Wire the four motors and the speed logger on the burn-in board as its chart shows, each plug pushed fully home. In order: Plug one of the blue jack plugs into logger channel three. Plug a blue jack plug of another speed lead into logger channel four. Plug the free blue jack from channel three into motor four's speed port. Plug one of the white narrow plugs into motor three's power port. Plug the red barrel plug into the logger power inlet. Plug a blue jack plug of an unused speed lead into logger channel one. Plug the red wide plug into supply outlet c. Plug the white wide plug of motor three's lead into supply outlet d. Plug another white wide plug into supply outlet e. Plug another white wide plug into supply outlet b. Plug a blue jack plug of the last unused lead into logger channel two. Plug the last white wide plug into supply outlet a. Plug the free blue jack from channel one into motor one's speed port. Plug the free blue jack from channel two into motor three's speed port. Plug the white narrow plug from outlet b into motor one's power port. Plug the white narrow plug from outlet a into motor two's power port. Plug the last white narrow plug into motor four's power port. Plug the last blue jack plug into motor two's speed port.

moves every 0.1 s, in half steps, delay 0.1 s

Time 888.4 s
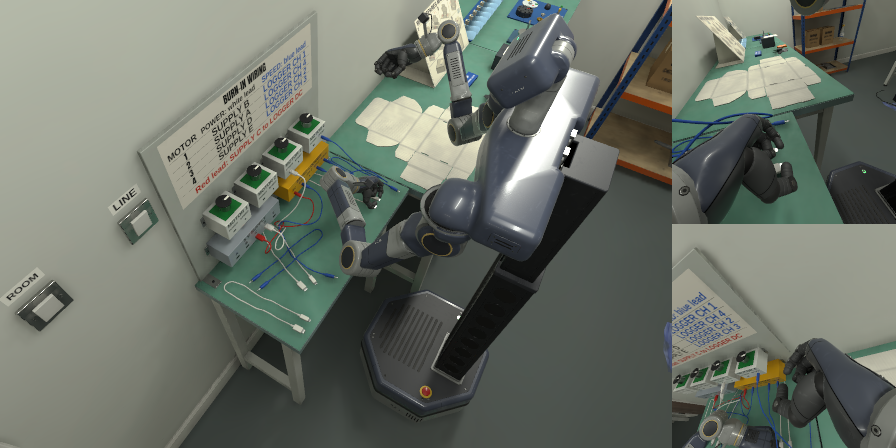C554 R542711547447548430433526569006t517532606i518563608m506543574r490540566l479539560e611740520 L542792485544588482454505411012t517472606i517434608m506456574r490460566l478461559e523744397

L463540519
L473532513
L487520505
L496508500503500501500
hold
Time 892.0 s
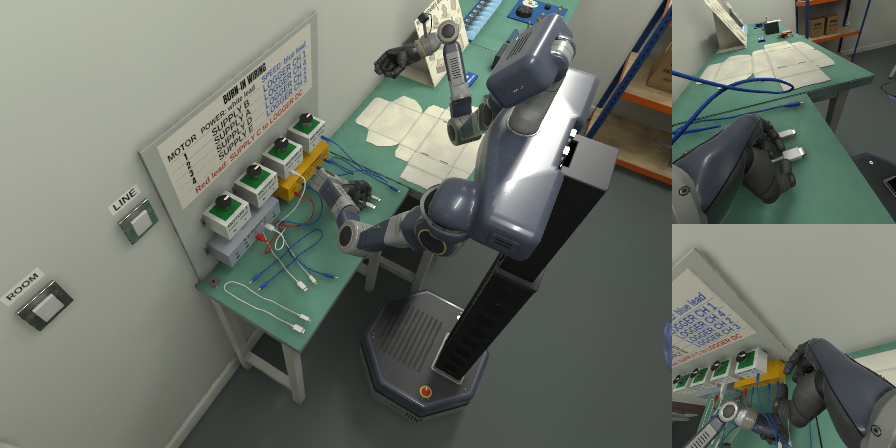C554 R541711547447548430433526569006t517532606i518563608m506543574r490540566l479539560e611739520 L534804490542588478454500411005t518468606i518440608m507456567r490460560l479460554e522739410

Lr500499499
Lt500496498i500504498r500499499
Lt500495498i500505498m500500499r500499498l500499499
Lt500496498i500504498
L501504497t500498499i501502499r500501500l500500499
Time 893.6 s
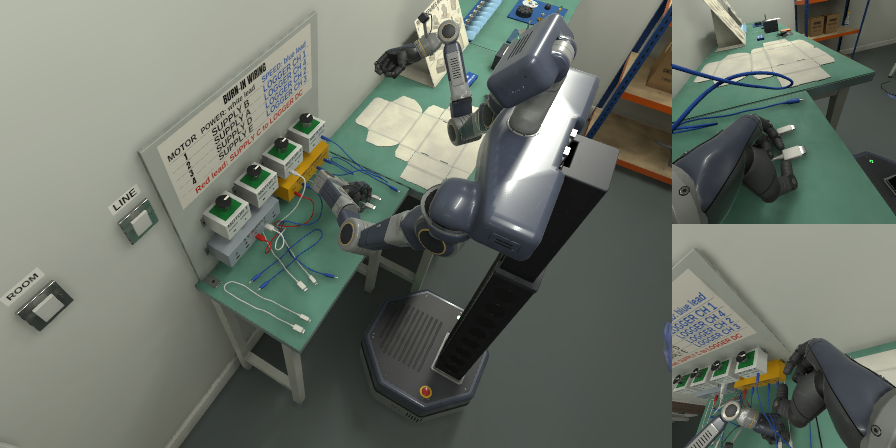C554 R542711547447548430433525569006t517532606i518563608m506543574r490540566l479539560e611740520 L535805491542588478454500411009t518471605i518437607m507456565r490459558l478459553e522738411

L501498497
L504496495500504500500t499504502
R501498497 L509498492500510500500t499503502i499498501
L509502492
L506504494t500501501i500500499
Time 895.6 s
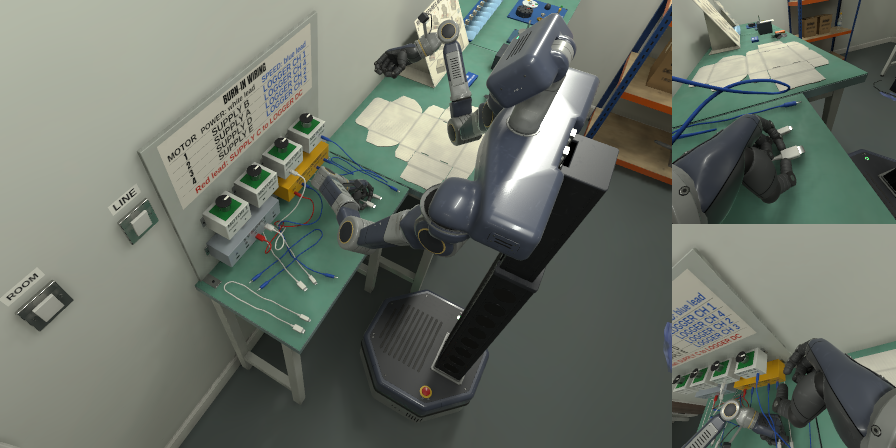C554 R541711547447548430433526569006t517532606i518563608m506543574r490540566l479539560e611740520 L535802491541588476450500413004t519467606i519439608m507456565r490459558l478459553e522738411

L498468492501490502500t500494497m500499498r500499498l500499498e487504470
L496464489500478504500e494518450
L491460477500468507500m500499499r499498500
L485454467500460512500t500492496i502509495m500499500r499498500
L480454461499452514500t500490495i502511494
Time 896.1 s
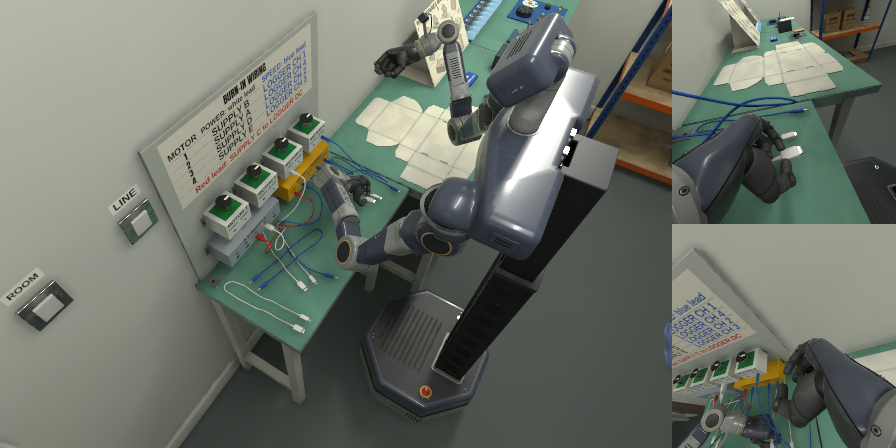C554 R541711547447548430433526569006t517532606i518563608m506543574r490540566l479539560e611739520 L533793487540590484468498405005t518468606i518440608m507455562r490458556l478458551e521742399

L478456457497446515500t501488493i503513492
L475462457496442514500t501486492i503514491
L472468459495440512500t501485492i503516490
L471474461494440510500t501484492i501517489
L471478461495440507500
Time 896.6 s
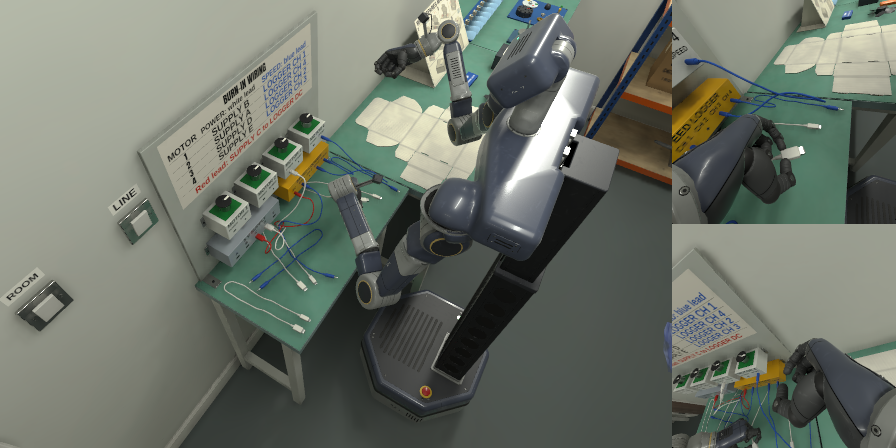C554 R542711547447548430433526569006t517532606i518563608m506543574r490540566l479539560e611739520 L525782477532595502522495403005t518467606i519440608m507455562r490457556l478458551e534752380

L470482464494440506500t502484491
L468486465494440506500
L468488465495440503500
L468490465497440502500
L468494468498440501500
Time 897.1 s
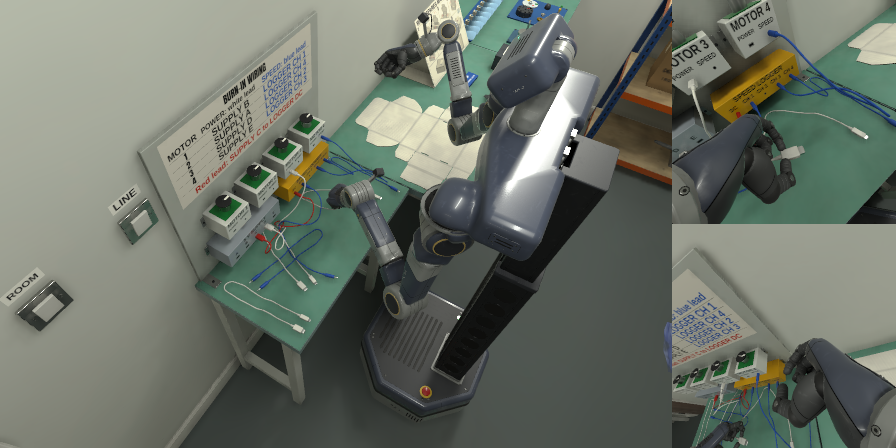C554 R541711547447548430433526569006t517532606i518563608m506543574r490540566l479539560e611739520 L516778468523596515573493432005t518467606i519440608m507455562r490457556l478458551e552757376

L466494469498440501500
L465496472501440502500
L461498472503438501500
L461498472504438502500t502486492i502516490
L459500473505440504500t502489494i502513492
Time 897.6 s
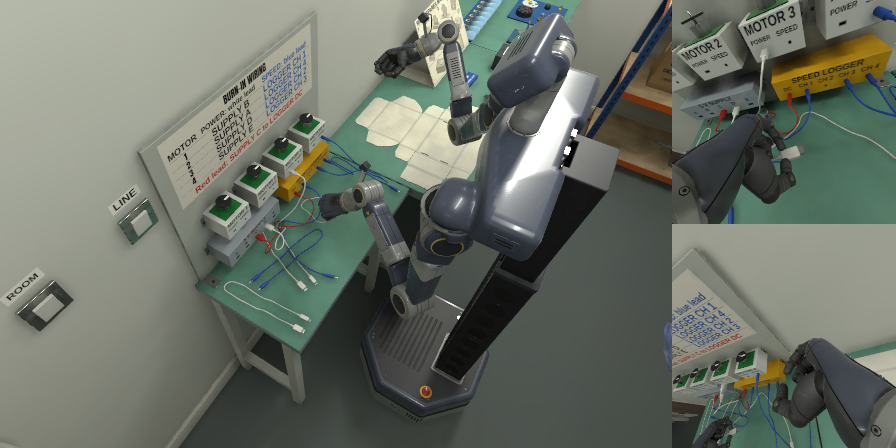C554 R541711547447548430433526569006t517532606i518563608m506543574r490540566l479539560e611739520 L505776461510596527599495484005t518467606i519440608m507455562r490457556l478458551e557757377

L455502475506440503500t502487493i502514491e460496507
L452502477507440505500t501489494i500513492
L449504476507440508500t501487493i497514490
L447508480508440509500t502488494i495512492
L441510481509442511500t503487493i501514491
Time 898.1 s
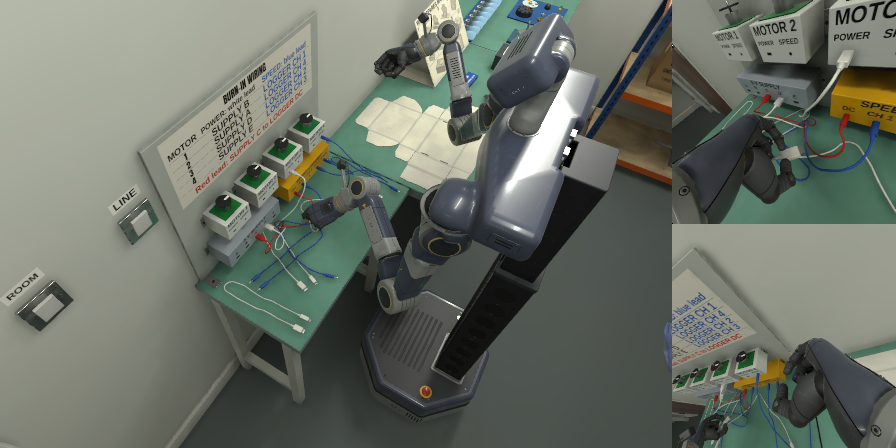C554 R541711547447548430433526569006t517532606i518563608m506543574r490540566l479539560e611739520 L491777455487594532592499540005t518467606i519440608m507455562r490457556l478458551e548756379

L437512483508444514500t502485491i504515490
L437516488508450514500t501488493i503512492
L443518494504456511500t500493496i502508495m500500499r500500499
L452516498503466510500t500494497
L462514501501474506500i500508496
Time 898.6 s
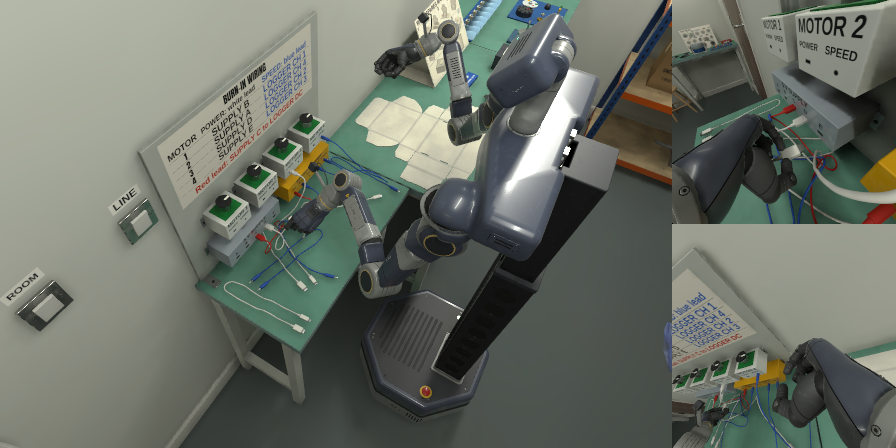C554 R541711547447548430433526569006t517532606i518563608m506543574r490540566l479539560e611739520 L472782453460588525560505580005t519467606i519440607m507455562r490457555l478458551e534752389

L472512504502482503500m500500501
L484508505501488502500i501507496
L494504501500494500500
hold
hold
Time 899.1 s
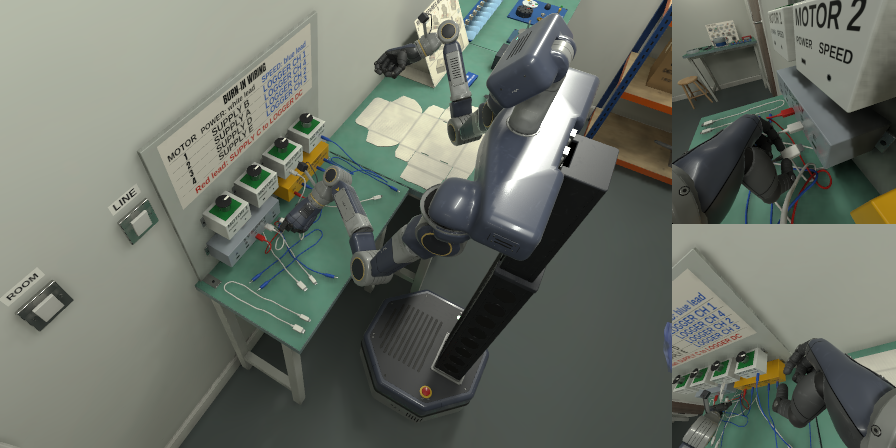C554 R541711547447548430433526569006t517532606i518563608m506543574r490540566l479539560e611739520 L467784454457588521552505585005t519468606i518440607m507455563r490457555l478458550e531749394

hold
hold
hold
hold
hold
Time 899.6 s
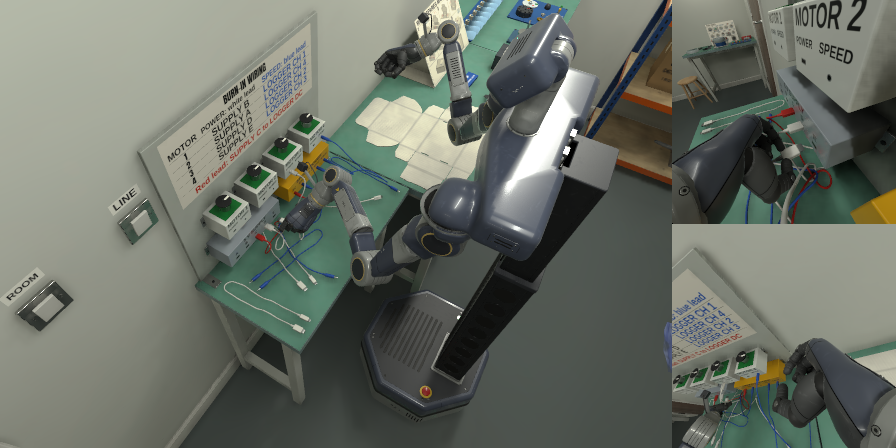C554 R541711547447548430433526569006t517532606i518563608m506543574r490540566l479539560e611739520 L467784454457588521552505585005t519468606i518440607m507455563r490457555l478458550e531749394

hold
hold
hold
hold
hold
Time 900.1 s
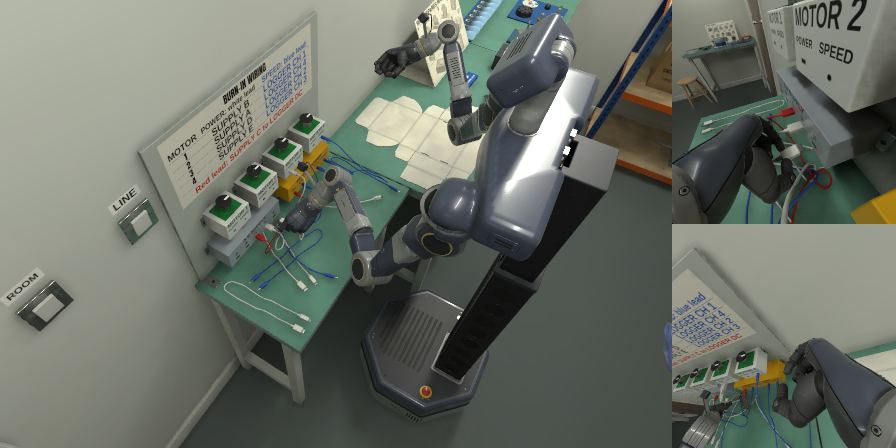C554 R541711547447548430433526569006t517532606i518563608m506543574r490540566l479539560e611739520 L467784454457588521552505585005t519468606i518440607m507455563r490457555l478458550e531749394

hold
L496498500499504498500
L490498503497508495500
L489498504497510490500
L490498503497510490500t499491496i501509496
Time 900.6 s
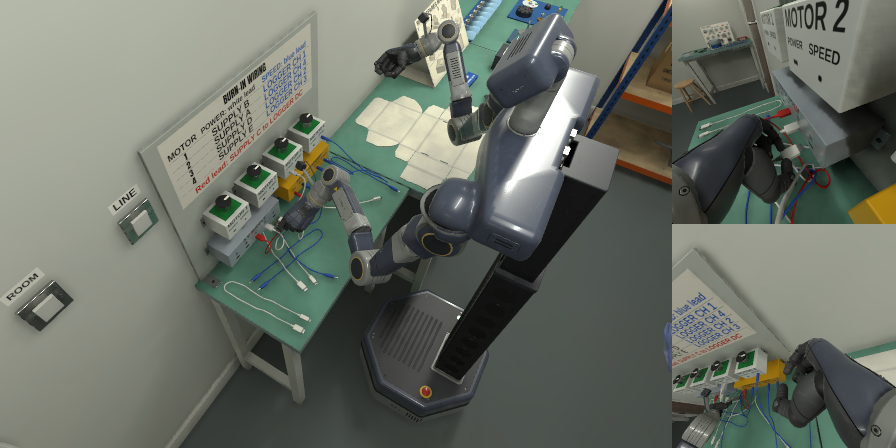C554 R541711547447548430433526569006t517532606i518563608m506543574r490540566l479539560e611739520 L466784455460589521555505583005t519468606i518440607m507455563r490457555l478458550e530749394

L492498502
L492498502
L494498501
L496498500e489494502
L497500499
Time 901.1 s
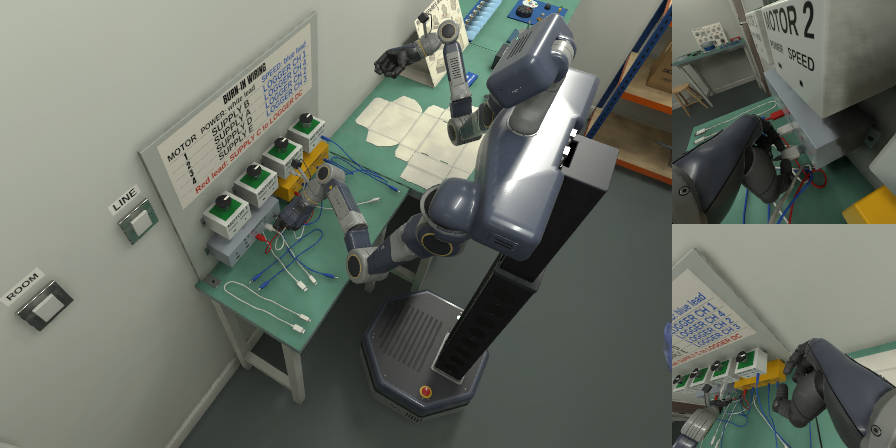C554 R541711547447548430433526569006t517532606i518563608m506543574r490540566l479539560e611740520 L464784456464591521558504581005t518467606i518440608m507455563r490457555l478458550e527747395

L497500499
L498498501
L498498501
L498498501t501489495i502511495
Lt501488494i502513494
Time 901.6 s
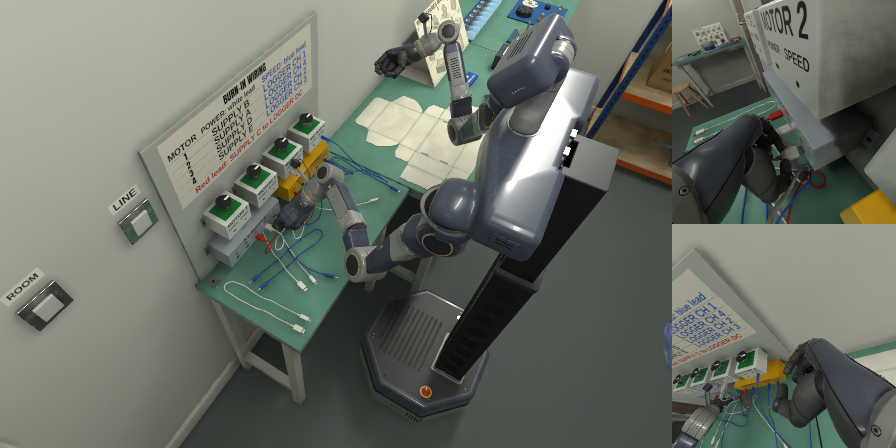C554 R542711547447548430433525569006t517532606i518563608m506543574r490540566l479539560e611739520 L463784456464591521558504581005t517467606i518440608m507455563r490457555l478458550e526747395

Lt502486493i503514492
Lt502484491i503516490
Lt503482490i504518489
L498498501t503482490
hold
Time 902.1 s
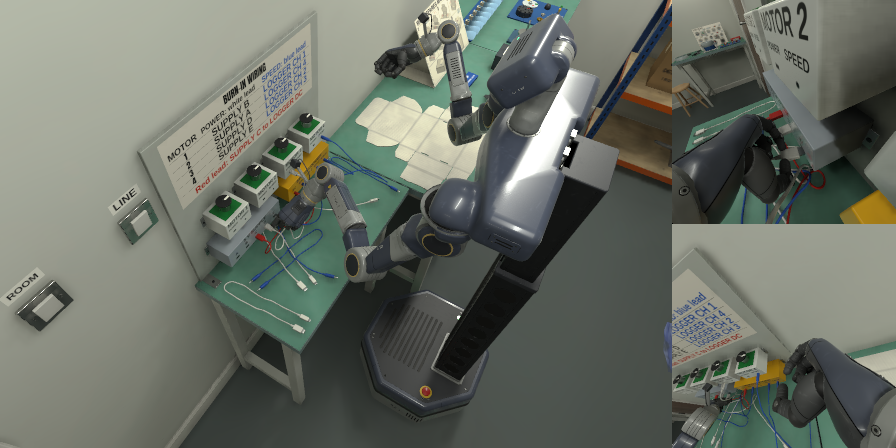C554 R541711547447548430433526569006t517532606i518563608m506543574r490540566l479539560e611739520 L463784456464591521558504581005t516467606i519440608m507455563r490457555l478458550e526747395

L502500496
L508500493
L510500490t503483491i504517489
L512498489t502487494i503513493m500500499
L513498490t501491496i502510495
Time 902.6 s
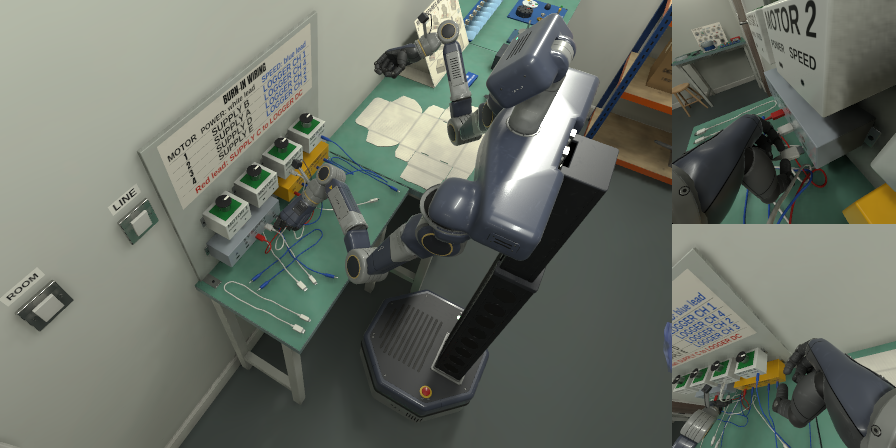C554 R541711547447548430433526569006t517532606i518563608m506543574r490540566l479539560e611739520 L465784455464591521558504581005t517467606i518440609m507455563r490457555l478458550e528748394

L513500490
hold
Lm500500501
hold
hold
L498498501500494504500
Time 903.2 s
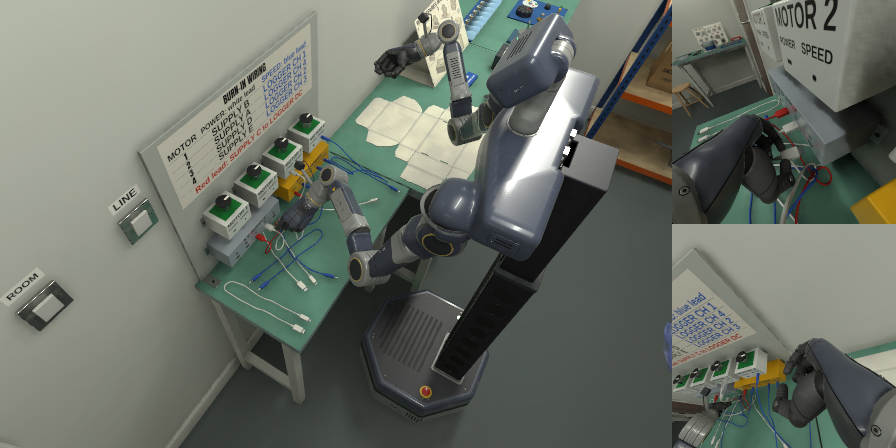C554 R541711547447548430433526569006t517532606i518563608m506543574r490540566l479539560e611740520 L466784454464591521558504581005t517467607i518440609m507455563r490457555l478458550e529748393

L497498502502488508500
L495498503502486508500
L495498503502486508500
L494500501500490504500
L494500501
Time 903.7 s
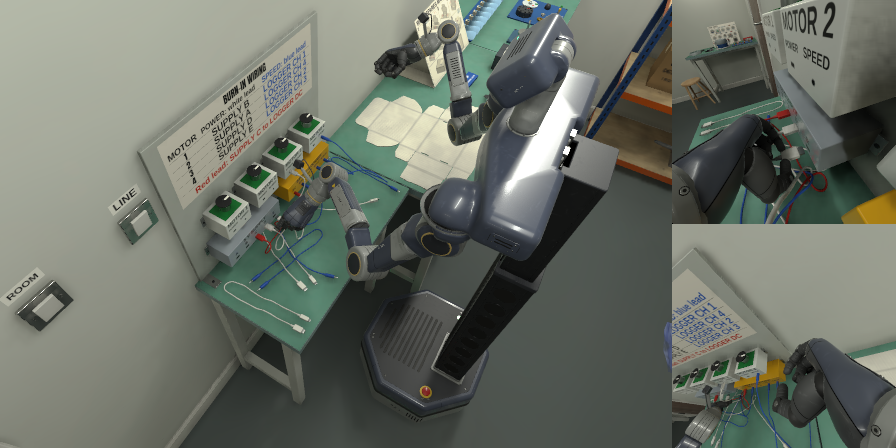C554 R541711547447548430433526569006t517532606i518563608m506543574r490540566l479539560e611740520 L465784455456588518549507587005t517467607i518440609m507455563r490457555l478458550e527747398

L496498500
L497498499
L497498502
hold
L497500499
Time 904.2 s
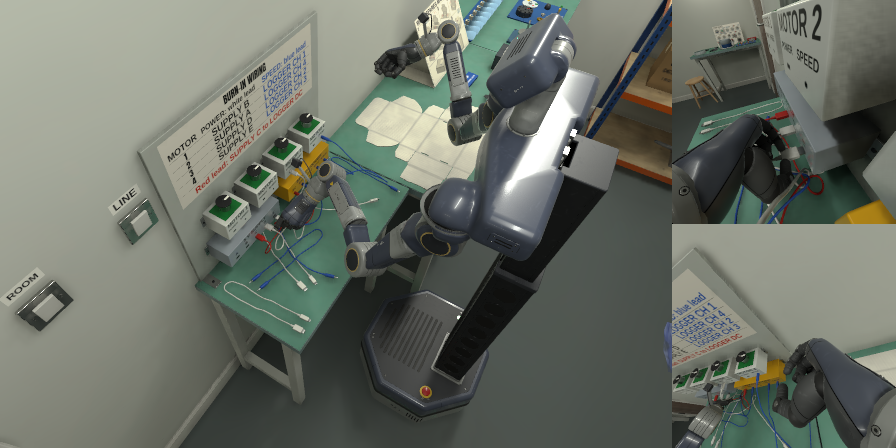C554 R541711547447548430433526569006t517532606i518563608m506543574r490540566l479539560e611740520 L463784456456588517548507587005t517467607i518440609m507455563r490457555l478458550e527746399

L496500500
Lt501490495i502511494
Lt502488494i502513493
Lt502486493i503514492
Lt502484492i503516491
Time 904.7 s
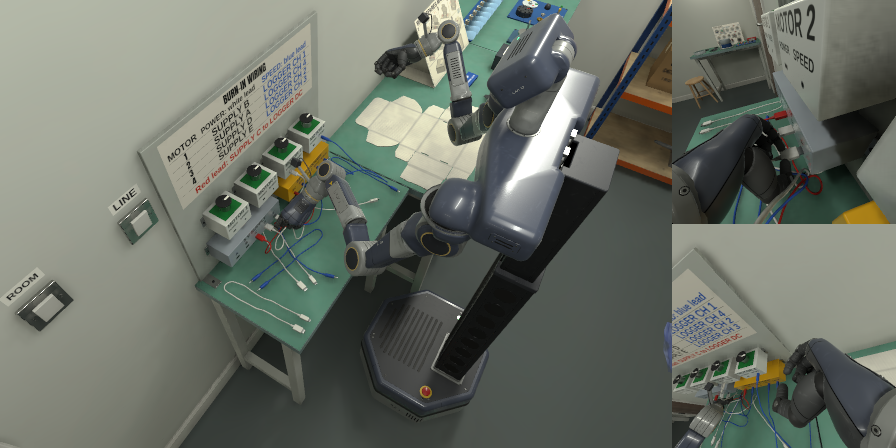C554 R542711547447548430433526569006t517532606i518563608m506543574r490540566l479539560e611739520 L463784457456588517548507587005t517467606i518440609m507455563r490457555l478458550e526746399

Lt503480488i504519487
L497498502502502503500t504477485i503523483
hold
L495498503502500503500t505476485
L493498504503500505500i505524483
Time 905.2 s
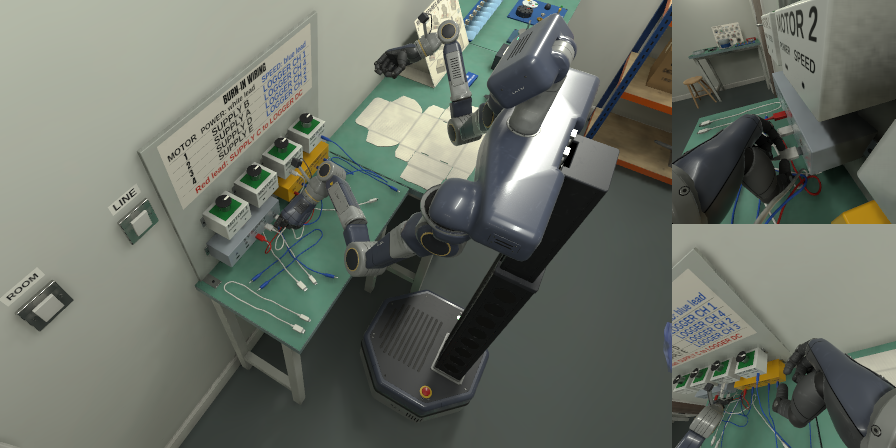C554 R542711547447548430433526569006t517532606i518563608m506543574r490540566l479539560e611739520 L463784457455587518548507587005t516467606i518439609m507455563r490457555l478458550e526746399

L491498505
L490498506
L488498507
L486498508
L485496511
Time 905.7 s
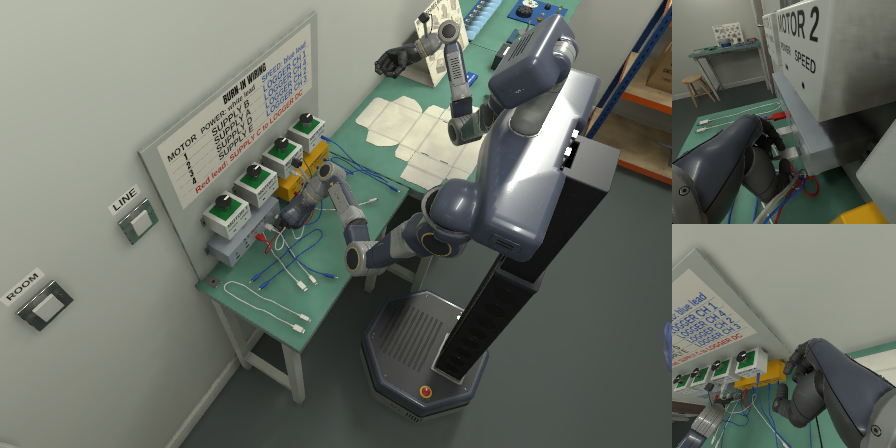C554 R542711547447548430433525569006t517532606i518563608m506543574r490540566l479539560e611739520 L462784457453586519548507588004t516466606i518439609m507455563r490457555l478458550e526745399

L485496511
hold
hold
hold
L494498506
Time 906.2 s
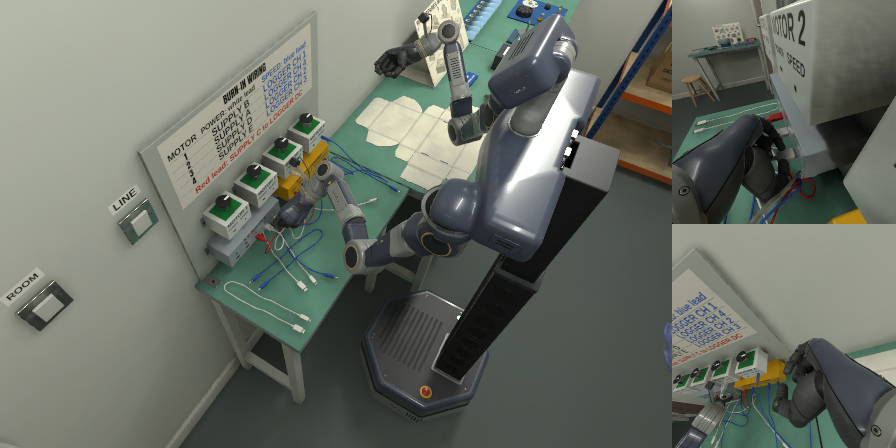C554 R541711547447548430433525569006t517532606i518563608m506543574r490540566l479539560e611739520 L460784458453586519548507588004t515466606i518439609m507455563r490457555l478458550e526745400

L494498506501502502500
L495498507502502503500
L495498507503502505500
L492498509503502505500
L492498509503502505500
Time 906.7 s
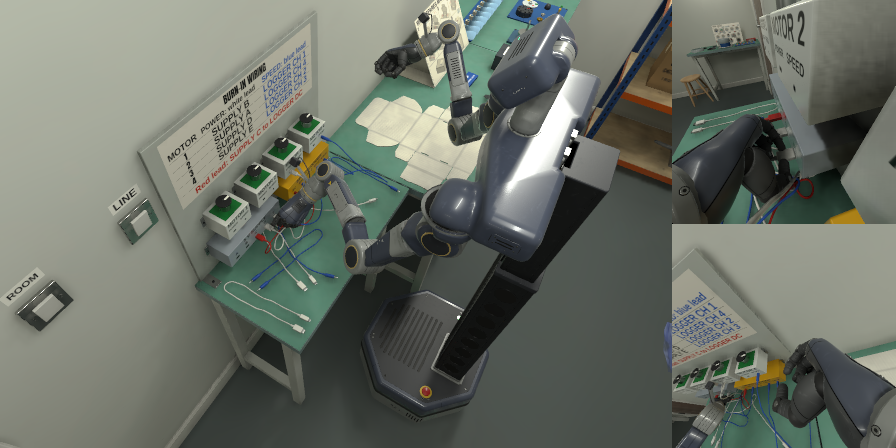C554 R542711547447548430433525569006t517532606i518563608m506543574r490540566l479539560e611739520 L460784458451585520548507588004t515466606i518439609m507455563r490457555l478458550e526745400

hold
L491498508
hold
L491496508
hold
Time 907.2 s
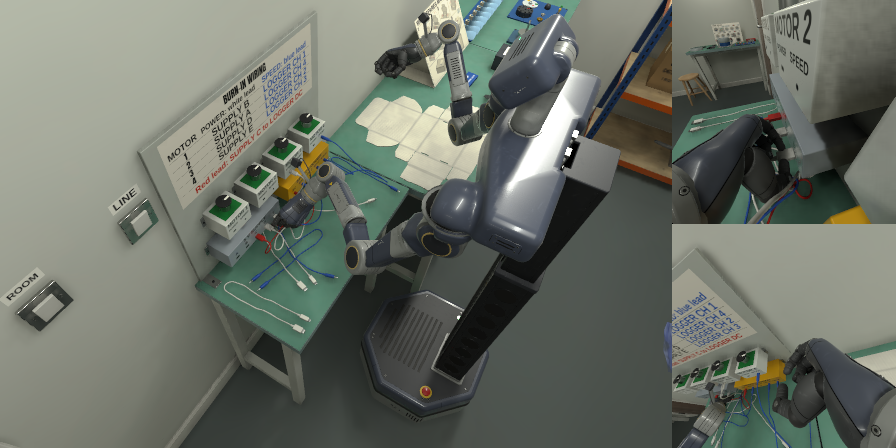C554 R542711547447548430433525569006t517532606i518563608m506543574r490540566l479539560e611739520 L460784458450584520547507588004t515466606i518439609m507455563r490457555l478458550e526745400

hold
hold
hold
hold
hold
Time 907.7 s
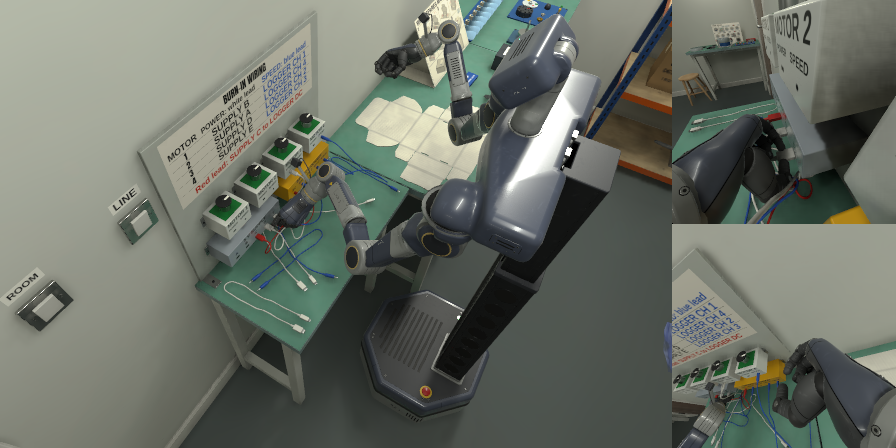C554 R542711547447548430433525569006t517532606i518563608m506543574r490540566l479539560e611739520 L460784458450584520547507588004t515466606i518439609m507455563r490457555l478458550e526745400

hold
hold
hold
hold
R507498480504498500500 L495498503t505477485i505524483r500500501
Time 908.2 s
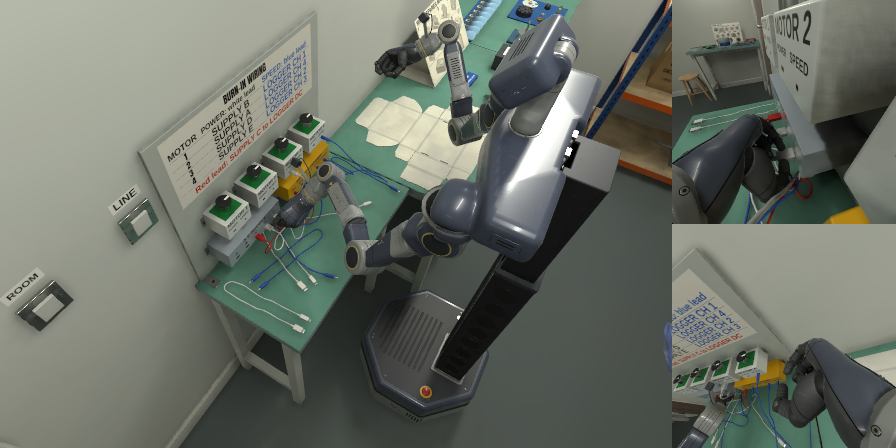C554 R542711547447548430433525569006t517532606i518563608m506543574r490540566l479539560e611739520 L460784458450584520547507588004t515466606i518439609m507455563r490457555l478458550e526745400

R510498457510498497500e518512487 L500500500500500500500t504485491i503516489m500501503r500501503l501501503
R502508436514498496500e524520477 L502500499t503497498i501504496m500502507r500501504
R490520418517496497500e513528462 L500498500t502505501i499496498m500499508r500501506l500501505
R475534401520494495500 L501490497t501507502i497495499m500501508r500501504l500501504
R466544390525494495500 L504482495t501507502i498495500
